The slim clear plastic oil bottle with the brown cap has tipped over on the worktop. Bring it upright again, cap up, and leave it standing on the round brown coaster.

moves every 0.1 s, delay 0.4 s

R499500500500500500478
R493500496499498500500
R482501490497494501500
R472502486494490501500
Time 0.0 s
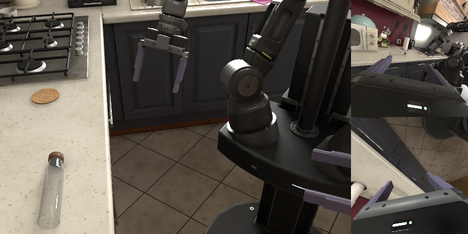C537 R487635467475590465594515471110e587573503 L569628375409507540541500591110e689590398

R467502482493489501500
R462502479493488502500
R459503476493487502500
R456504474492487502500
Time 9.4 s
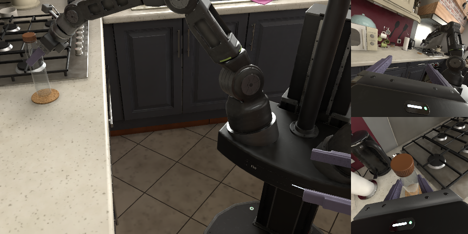C537 R379642523428567518524500597050e507575490 L568628375409507540541500591110e689590398

hold
hold
R501503500500500500538
hold
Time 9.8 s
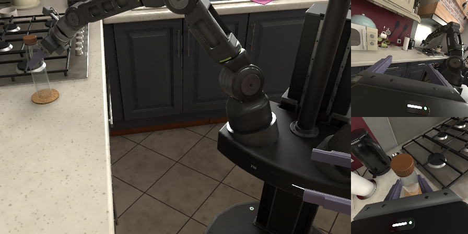C537 R379643523428567518524500597050e507575490 L569628375409507540541500591110e689590398

hold
R500504500
hold
hold
hold
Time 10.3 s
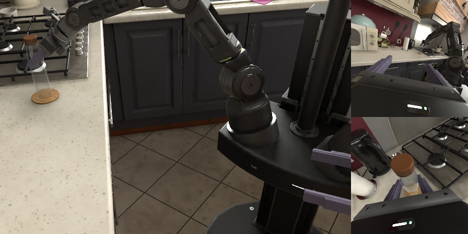C537 R380644523428567518524500597058e507575490 L568628375409507540541500591110e689590398

hold
R507494498
R518486496
R527479494
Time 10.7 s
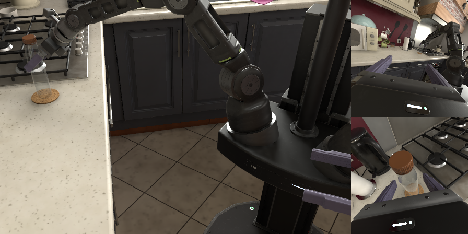C537 R379645523428567518524500597088e507575490 L568628375409507540541500591110e689590398

R532477492
R534478492
R533478493
R529479494
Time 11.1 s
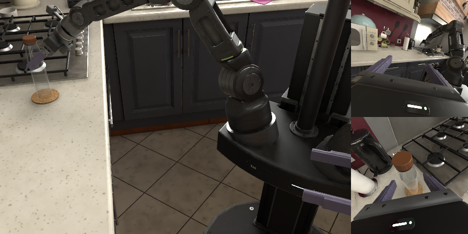C537 R386639521427566518524500597088e515570492 L568628375409507540541500591110e689590398

R525481495
R517487496
R508494498
hold
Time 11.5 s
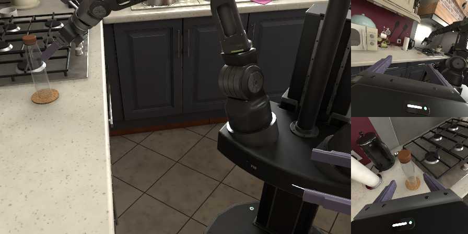C537 R400630518427566518524500597088e532566504 L568628375409507541541500591110e689590398

L500500500
R500499500
hold
hold
